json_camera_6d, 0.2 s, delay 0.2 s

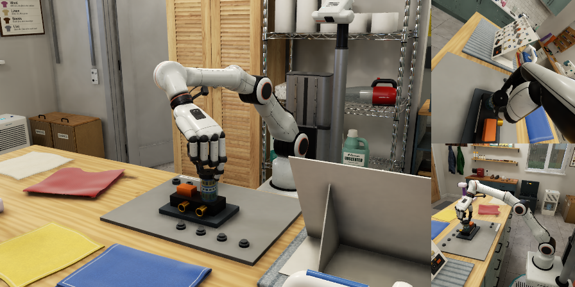R -21 77 1234, 3 96 29, 64 20 -74, 29, tips 21 32 177, 21 101 178, 9 62 105, -14 57 94, -30 55 85. Base. Camera 578, -2 -96 -29
{"arm": {"position": [-0.021, 0.077, 1.234], "rotation": [0.766, -0.203, 0.609, 0.642, 0.203, -0.740], "gripper": 0.029, "thumb": [0.021, 0.032, 0.177], "index": [0.021, 0.101, 0.178], "middle": [0.009, 0.062, 0.105], "ring": [-0.014, 0.057, 0.094], "little": [-0.030, 0.055, 0.085]}, "base": [0.000, 0.000, 0.000]}

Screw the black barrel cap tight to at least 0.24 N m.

{"arm": {"position": [-0.021, 0.077, 1.235], "rotation": [0.844, -0.175, 0.507, 0.536, 0.228, -0.813], "gripper": 0.011, "thumb": [0.023, 0.056, 0.170], "index": [0.025, 0.075, 0.171], "middle": [0.009, 0.062, 0.098], "ring": [-0.014, 0.057, 0.088], "little": [-0.029, 0.057, 0.078]}, "base": [0.000, 0.000, 0.000]}
